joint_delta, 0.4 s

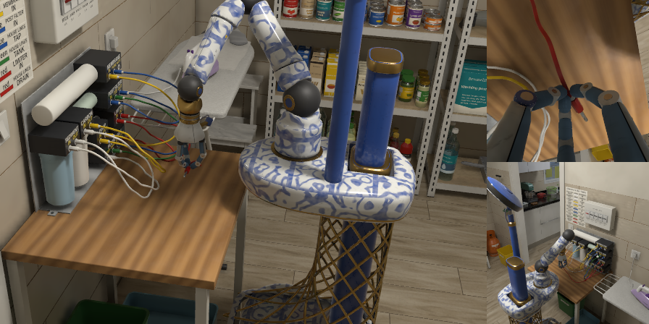R joints 39 39 65 133 123 -43 124, 379 89 123, 1 0 -100, -55 84 -1, 4, tips 0 -10 145, 10 6 146, -8 -1 143. Torso joints 582. Base. Camera -54 1747 1075, 14 -87 -48, -98 -18 4

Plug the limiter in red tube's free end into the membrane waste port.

R644452577437624432458502t500515490i477486484m520494487 B500500500
